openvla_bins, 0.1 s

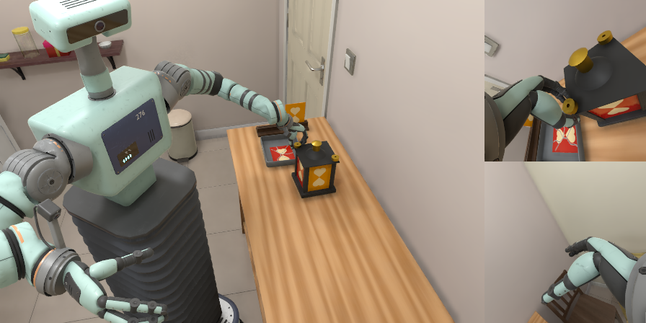R -124 165 484, 91 -6 40, 36 57 -74, 81, tips 13 -10 103, 18 89 104, 3 90 105. L 216 -67 1378, 7 78 63, -86 37 -36, 34, tips 13 -16 104, 19 -63 105, 6 -63 105. Base. Camera 1008, -6 -77 -63

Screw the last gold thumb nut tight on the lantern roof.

128 128 128 128 128 128 255 128 128 128 128 128 128 128 128 128 129 128 128 126 99 103 107 128 128 128 128 128 128 128 128 128 128 128 128
